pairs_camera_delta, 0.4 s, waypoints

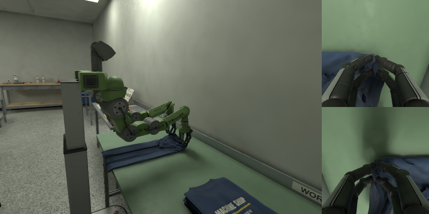R 190 277 1316, 6 96 26, -87 18 -45, 0, tips 18 -5 147, 18 11 147, -18 4 146, -18 -12 147. L 90 233 1502, 6 96 27, 87 -18 45, 0, tips 18 4 148, 18 -12 147, -18 -9 147, -18 7 148. Base. Camera 1435, 3 -98 -22

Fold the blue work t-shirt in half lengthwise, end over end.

R: position x=-16 y=-42 z=-19 rotation rx=+2.9 ry=+1.3 rz=-5.4 thumb thumb_x=+0 thumb_y=+35 thumb_z=-26 index index_x=+0 index_y=-48 index_z=-39 middle middle_x=+0 middle_y=-45 middle_z=-40 ring ring_x=+0 ring_y=+49 ring_z=-39 | L: position x=-16 y=-42 z=-18 rotation rx=+3.0 ry=+1.3 rz=-5.5 thumb thumb_x=+0 thumb_y=-37 thumb_z=-29 index index_x=+0 index_y=+50 index_z=-40 middle middle_x=+0 middle_y=+47 middle_z=-39 ring ring_x=+0 ring_y=-48 ring_z=-43 | base forward=+0 left=+0 turn_left=+0.0
